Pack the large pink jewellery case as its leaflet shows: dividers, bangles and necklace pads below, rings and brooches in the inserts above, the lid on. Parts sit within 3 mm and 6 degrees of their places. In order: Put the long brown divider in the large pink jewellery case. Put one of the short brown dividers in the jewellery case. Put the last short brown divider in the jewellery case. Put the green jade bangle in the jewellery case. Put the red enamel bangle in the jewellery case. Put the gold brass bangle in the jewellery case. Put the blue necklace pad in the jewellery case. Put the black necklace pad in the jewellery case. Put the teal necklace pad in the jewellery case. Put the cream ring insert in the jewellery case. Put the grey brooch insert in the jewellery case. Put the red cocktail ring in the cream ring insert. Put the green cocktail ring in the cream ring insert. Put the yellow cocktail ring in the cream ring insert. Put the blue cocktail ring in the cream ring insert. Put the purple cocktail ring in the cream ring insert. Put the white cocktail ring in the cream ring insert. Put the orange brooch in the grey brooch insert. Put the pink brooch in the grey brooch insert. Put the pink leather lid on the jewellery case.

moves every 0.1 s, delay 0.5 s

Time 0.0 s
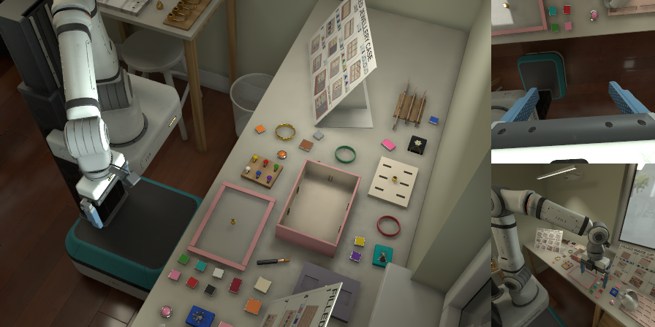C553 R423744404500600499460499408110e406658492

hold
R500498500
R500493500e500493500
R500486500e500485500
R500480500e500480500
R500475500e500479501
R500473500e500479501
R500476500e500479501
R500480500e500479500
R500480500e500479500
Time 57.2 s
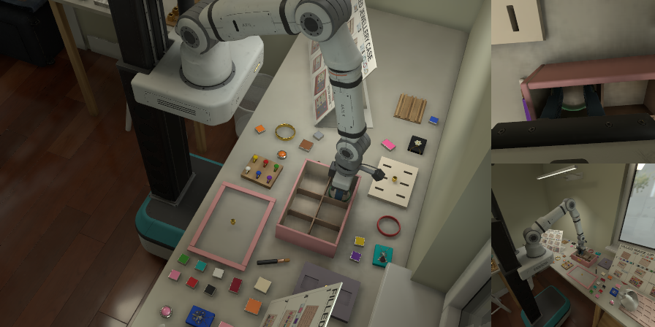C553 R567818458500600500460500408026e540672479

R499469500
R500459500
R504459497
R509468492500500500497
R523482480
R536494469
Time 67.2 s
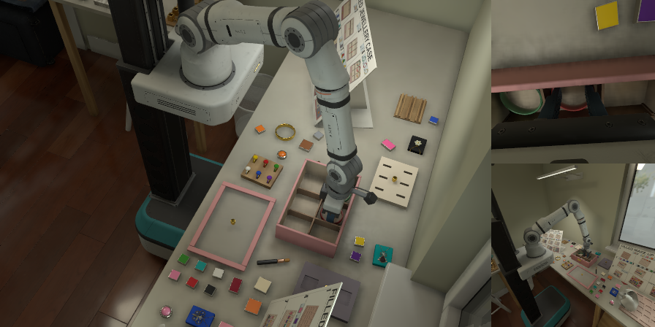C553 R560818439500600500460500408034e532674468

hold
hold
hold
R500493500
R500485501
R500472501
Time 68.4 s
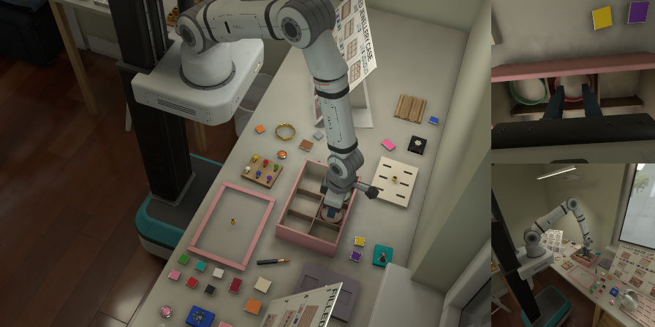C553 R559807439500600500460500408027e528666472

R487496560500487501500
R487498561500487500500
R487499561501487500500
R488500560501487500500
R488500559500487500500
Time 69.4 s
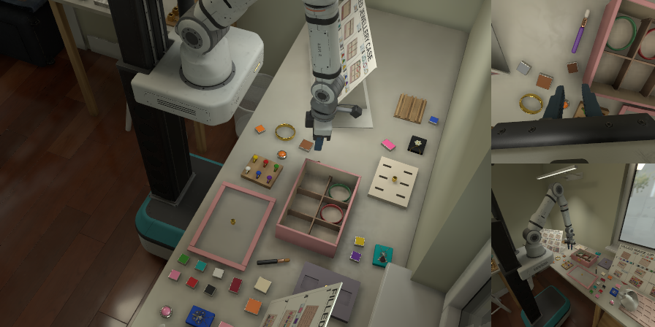C553 R550793491500600499498499400027e527644503

hold
hold
R500500500
B499500500
B492500500
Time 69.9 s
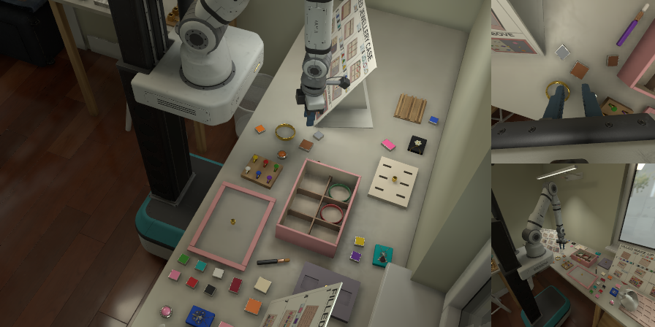C553 R546793509500600500511500401027e529642514

B480500500
R498499501 B469500500
B465500500
B468500500
B477500500
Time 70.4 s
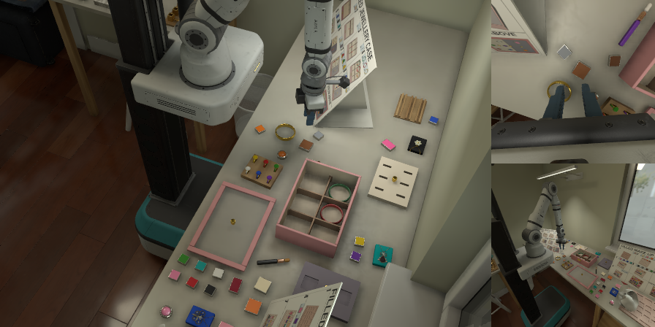C553 R545793510500600500511500401027e528642515

hold
hold
hold
hold
hold
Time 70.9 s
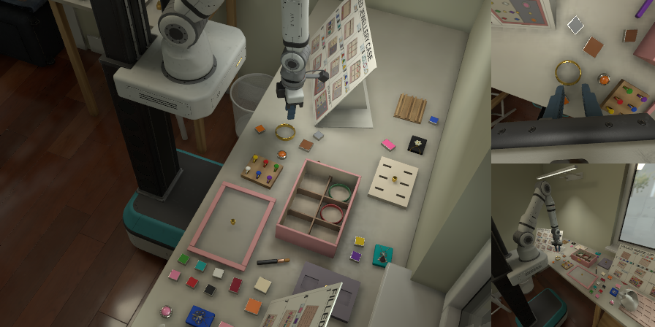C553 R531793516500600500511500401027e514642521

hold
R501508500500500500497
R500516500
R500520500
R501518500
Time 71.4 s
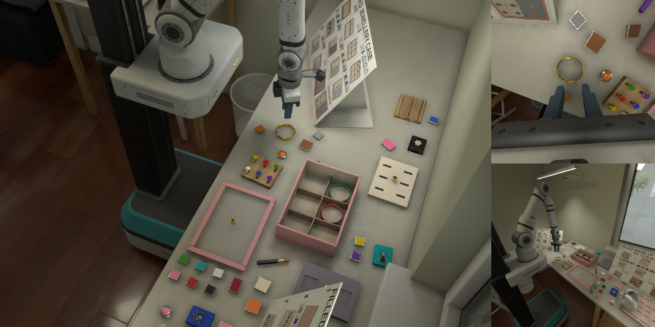C553 R530793516500600500511500401027e513642521

R500511500
R500504500500499500500
hold
R500499500500500500500
hold
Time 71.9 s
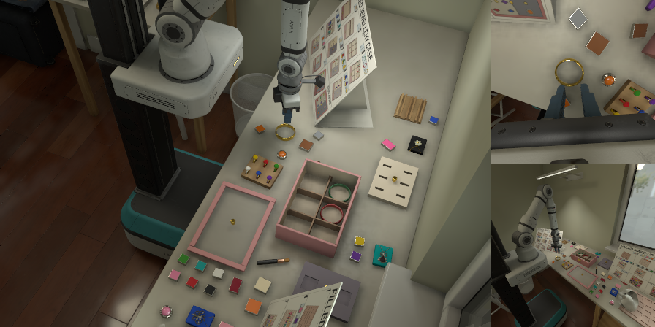C553 R530801516500600500511500401024e520649519

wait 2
R500506501
R500513503
R501522505
R501528505
R500529503
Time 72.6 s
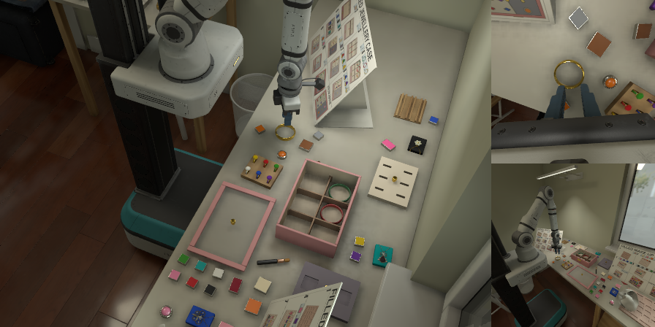C553 R530801516500600500511500401024e521650519

R500525501
R500518501
R500512501500500500515
R500506500
hold
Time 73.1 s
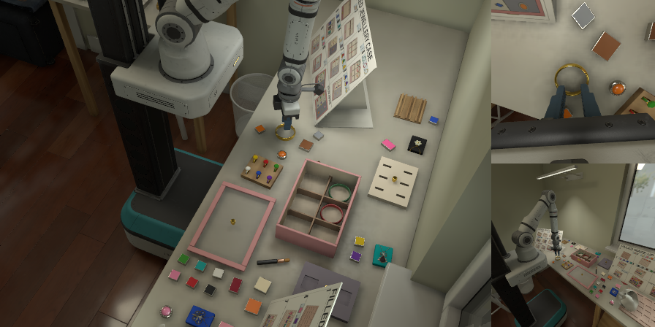C553 R531812518500600500511500401024e531661518

hold
hold
hold
R500491500
R500480500
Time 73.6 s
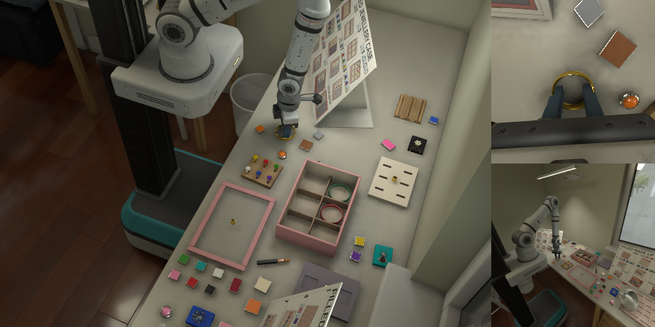C553 R531819518500600500511500401035e535667517

R500464498
R501452493500501500500
R505454476500503500500
R509465457500504500500
R512480444500505500500
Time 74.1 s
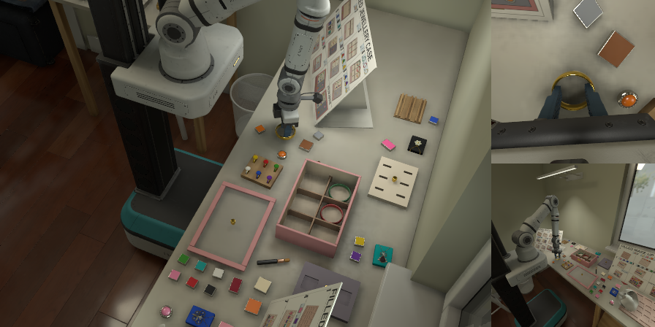C553 R531815518500600500511500401036e533663518

R514492439500505500500
R514500437500505501500
R515503436500505501500
R515505436499504500500
R514505437499504500500
